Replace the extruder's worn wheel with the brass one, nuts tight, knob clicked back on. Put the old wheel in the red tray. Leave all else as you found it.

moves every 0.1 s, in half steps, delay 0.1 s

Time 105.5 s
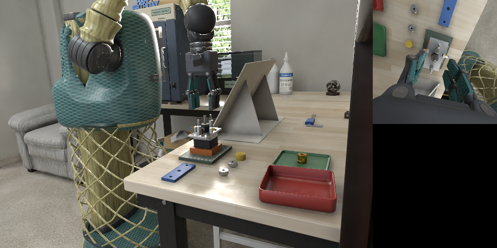C514 R512532453500600500415500552052e481379519

hold
hold
R502516501500500500480
R502534501
R502546501
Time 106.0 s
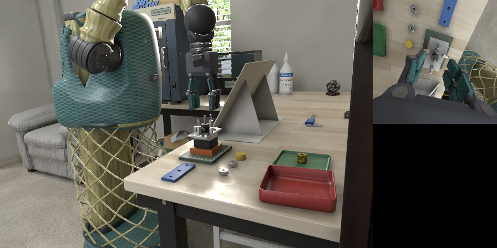C514 R512534453500600500415500552043e483380516

R500548500
R500538500
R499526502
R499512502
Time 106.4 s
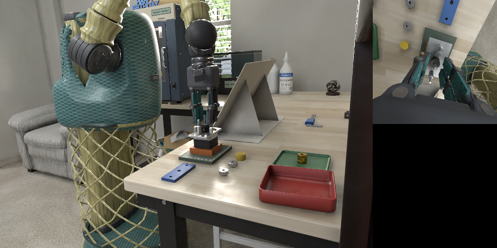C514 R512544453500600500415500552032e486383510

hold
hold
R500500500500500500480
hold
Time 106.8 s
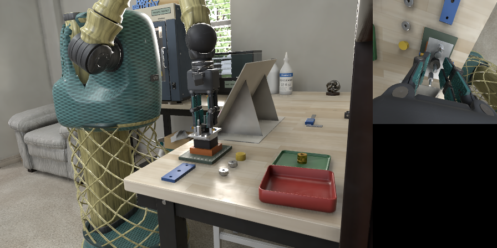C514 R512545453500600500415500552032e487384509

hold
hold
hold
hold
R500486500
